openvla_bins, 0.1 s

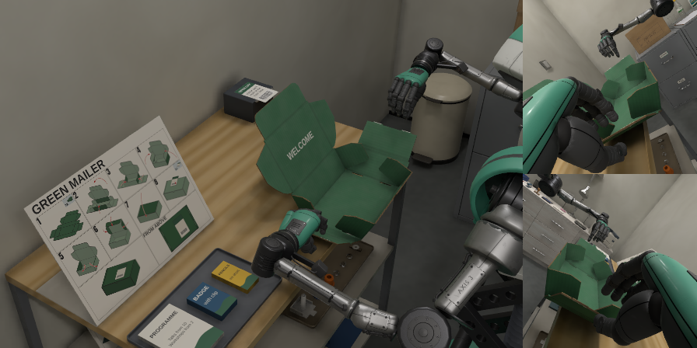R 398 -168 1896, -31 95 10, -44 -5 -89, 25, tips 15 27 124, 21 67 125, 4 67 125, -13 67 122, -28 69 109. L 124 144 1545, 30 35 89, -40 89 -22, 29, tips 15 -24 125, 21 -67 125, 4 -68 125, -12 -67 121, -28 -69 109. Base. Camera 1954, -1 -80 -60

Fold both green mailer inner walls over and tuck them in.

126 133 128 128 129 128 39 128 128 128 128 127 128 128 127 128 128 128 128 128 128 128 128 128 131 127 129 129 56 128 126 127 128 130 128 128 128 128 128 129 128 128 129 128 128 128 128
